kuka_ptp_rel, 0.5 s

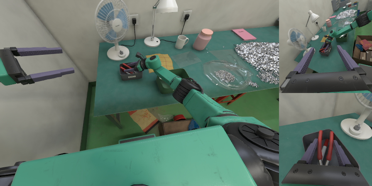R joints 54 14 -61 29 -54 44 -92, 648 -6 817, 42 76 -50, 88 -48 0, 54. L joints -10 58 36 118 -64 72 -57, 406 198 1121, 51 -78 -37, -86 -45 -25, 80. Torso joints 719. Camera 119 -10 1334, 49 -8 -87, -17 -99 0

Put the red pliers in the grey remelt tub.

R: PTP_REL {A1 0.34, A2 1.21, A3 -0.52, A4 2.25, A5 -0.88, A6 -0.37, A7 2.18}
R: GRIP(67.9)
